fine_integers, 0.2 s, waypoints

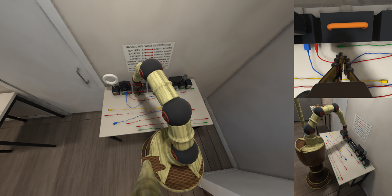R 634 214 88, 5 0 -100, 1 -100 0, 2. Base. Head -6 61. Camera 46 187 1051, 48 -5 -88, -11 -99 0
63420,21442,8777,-31381,-171,-765,204,0,0,0,-1085,10651

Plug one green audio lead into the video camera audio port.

64997,17448,6177,-31458,-174,-467,602,-2,2,0,-1091,10651
